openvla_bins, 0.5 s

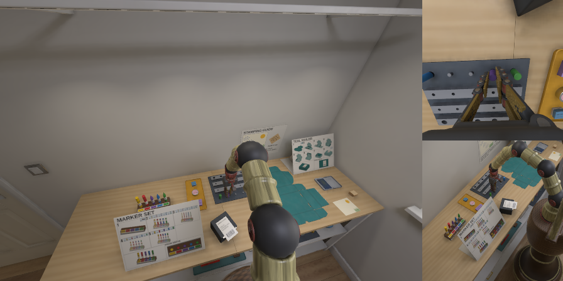R 124 384 1102, -1 79 61, -97 14 -19, 17. Base. Camera 1018, 0 -80 -60

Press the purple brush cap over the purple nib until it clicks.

128 118 122 128 128 128 1 128 128 128
